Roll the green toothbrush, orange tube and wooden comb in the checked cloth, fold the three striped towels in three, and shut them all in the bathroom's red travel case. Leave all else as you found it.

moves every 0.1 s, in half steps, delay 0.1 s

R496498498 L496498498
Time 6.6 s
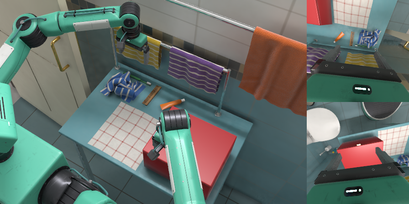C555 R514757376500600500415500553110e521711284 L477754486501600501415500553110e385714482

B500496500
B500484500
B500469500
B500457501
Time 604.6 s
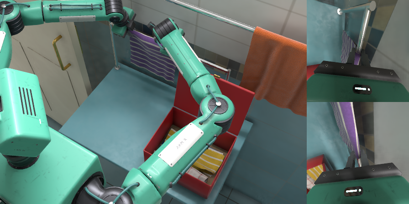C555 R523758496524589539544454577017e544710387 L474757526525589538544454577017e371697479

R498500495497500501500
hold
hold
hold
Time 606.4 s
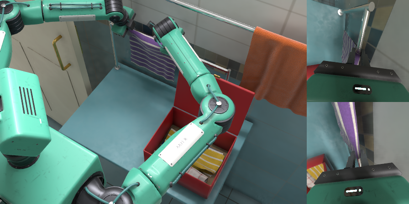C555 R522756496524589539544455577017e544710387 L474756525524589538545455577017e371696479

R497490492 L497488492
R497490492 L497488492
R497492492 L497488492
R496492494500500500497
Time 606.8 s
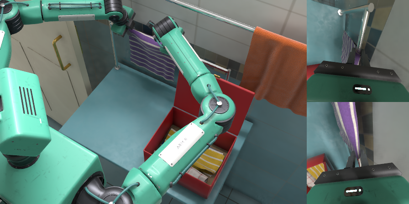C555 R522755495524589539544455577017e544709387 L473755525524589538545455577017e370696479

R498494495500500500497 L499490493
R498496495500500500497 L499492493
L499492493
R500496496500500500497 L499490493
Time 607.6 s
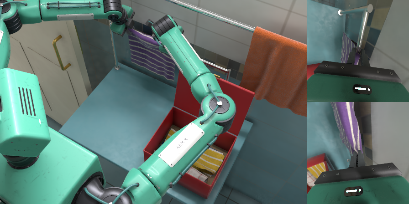C555 R521753494524589539544454577003e544708387 L473753524524589539545454577015e370695479

R498492495 L498492495500500500497
R498490495 L498490495500500500497
R498488495 L498490495500500500497
R496488494 L496490494
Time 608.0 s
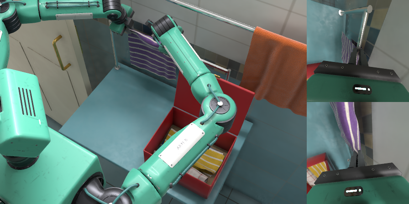C555 R521752494524589539544454577003e545708386 L472752523524589538545455577009e369694479

R496490494 L496488494500500500497
R498490495 L498490495
L498492495
R500496496
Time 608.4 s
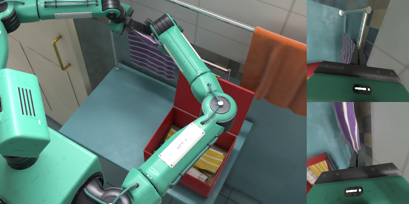C555 R520750493524589539544454577003e545707386 L472750522524589538545455577003e368694479

hold
L501498498500500500507
hold
hold
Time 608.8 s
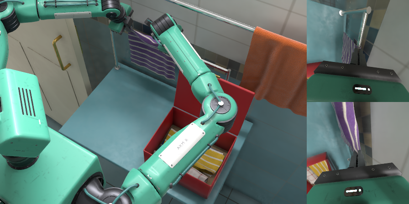C555 R520750493524589539544454577003e545707386 L472750522524589538545455577003e368694479

hold
hold
hold
hold
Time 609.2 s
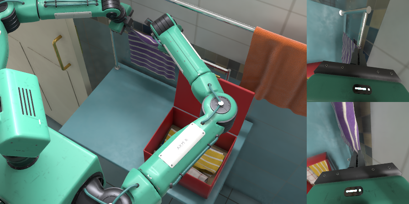C555 R520750493524589539544454577003e545707386 L472750522524589538545455577003e368694479

hold
R495482491 L496480489500500500490
R490462482 L489460482
R485446471 L483444470502500501500e485470493
R478440461499502502500 L479438460
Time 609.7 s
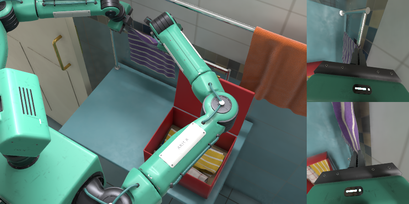C555 R520747492524589539544454577003e545705385 L471746521524589538545455577003e367692478

R473442453498502504500 L473438453499500502500
R470448449497500503500 L469446447496500505500
R465454442494500504500 L467454441493500506500
R465462436491500505500 L464462438491500505500e475478491
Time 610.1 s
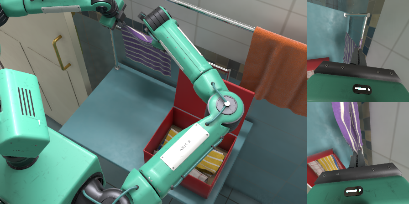C555 R514735482523590538546456577003e548698382 L465734511523590538545455577003e361685476

R465472432489500506500 L465472432490500507500e478478490
R469482429489500506500 L469482429490500507500
R475490423489500506500 L475490423488500508500
R482494417488500508500 L482492417488500508500
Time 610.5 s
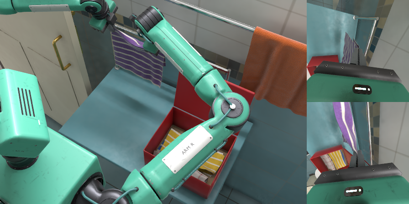C555 R506728468520593532547463580003e550695378 L458728497520592533547462580003e354681474

R490494414488500508500 L490494414488500508500e508486497
R497496413488500508500 L497496413489500506500e517484497
R504498418490500507500 L504496418490500507500e525486498
R510500424491500505500 L510498424491500505500e531488499
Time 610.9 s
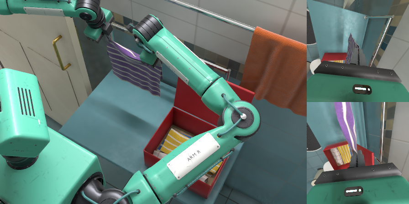C555 R504727451515596524548471583003e556695370 L455727480515596525548471583003e355678473

R518500425491500505500 L518500425492500503500
R526502424494500504500 L526502424494500504500
R533504423494500504500 L533502423494498504500
R539502423 L542500422
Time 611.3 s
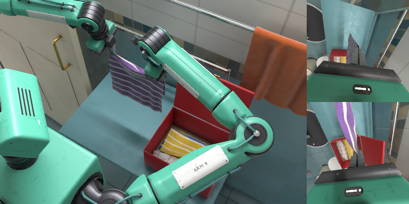C555 R507727435512597520549477584003e563696358 L459727464512597520549477584003e362675473

R545502428495500502500 L546502427497500503500e569484492
R550502433 L548502432497500503500e571484488
R555502441497500501500 L553502441e572488486
R557502447497498501500 L555502446498500499500e575494485
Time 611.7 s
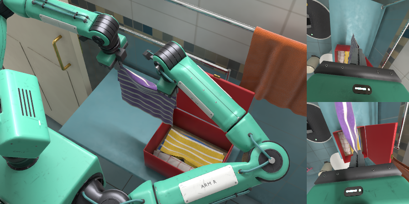C555 R517728420510598517549480585003e570699342 L469728448510598517549480585003e377671471

R560502450497498501500 L558502449497500501500e575496484
R562502451497500501500 L561502448e577496480
R564502450 L563502447498500499500e579498476
R564500450498500499500 L565502448e576500473
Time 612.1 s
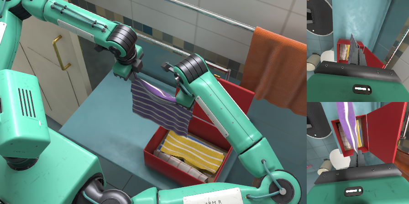C555 R531729408509598516549482585003e573702325 L482728437509598516549482585003e393669467

R563502454 L563502454498500499500e572504471
R558504458 L559506456e569506470
R557514462 L555514461
R553526465 L551526464
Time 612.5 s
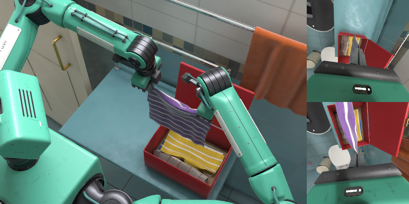C555 R546730398509598515549483586003e574705309 L497730426509599515549483586003e409669460

R541544472 L541544472
R526558481 L526562481
R510568492 L510568492e527532499
R499570497 L499570497e518532504
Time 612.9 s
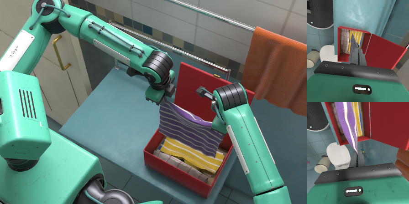C555 R556740392509599515549483586003e573710297 L507739420509598515549483586003e421674456

R494566499500500500500 L496566500e513532506
R496560498 L496562498
R499546497 L496548498
R498534499 L497534497
